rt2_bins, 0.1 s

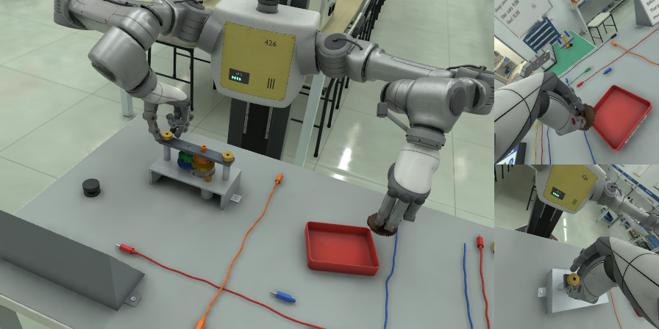R 581 -84 126, 0 0 -100, -82 58 0, 27, tips 15 29 134, 25 72 136, 7 73 135, -11 44 71. L 673 404 128, 0 0 -100, -100 10 0, 9, tips 16 -36 134, 26 -63 136, 7 -61 136, -11 -46 63. Camera 1286 244 648, -78 -15 -61, -27 96 11

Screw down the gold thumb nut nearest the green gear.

0 128 128 128 128 128 128 191 128 129 128 128 126 128 128 127 128 128 128 128 128 128 128 128 128 128 255 128 128 128 128 128 128 128 128 128 128 128 128
